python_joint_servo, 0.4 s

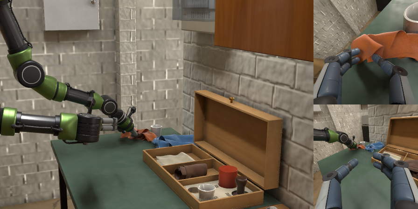R joints 5 -21 102 81 -90 -2, 416 -38 210, 69 69 -21, 71 -70 0, 34, tips 0 -26 145, 12 25 147, -12 25 146. L joints 7 11 58 -4 -26 100, 621 386 34, 37 72 -59, 60 -67 -44, 28, tips 0 23 145, 12 -22 147, -12 -22 147. Torso joints 772. Base. Camera 101 -1365 586, 34 91 -23, 94 -35 0
right.servo_j([0.096, -0.367, 1.774, 1.410, -1.567, -0.030])
right.gripper.move(0.034)
right.move_thumb(0.000, -0.026, 0.145)
right.move_index(0.012, 0.025, 0.147)
right.move_middle(-0.012, 0.025, 0.146)
left.servo_j([0.126, 0.198, 1.012, -0.075, -0.460, 1.739])
left.gripper.move(0.028)
left.move_thumb(0.000, 0.023, 0.145)
left.move_index(0.012, -0.022, 0.147)
left.move_middle(-0.012, -0.022, 0.147)
torso.move(0.772)
base.move(0.000, 0.000, 0.000)

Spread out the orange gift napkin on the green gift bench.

left.servo_j([0.156, 0.222, 0.976, -0.028, -0.447, 1.675])
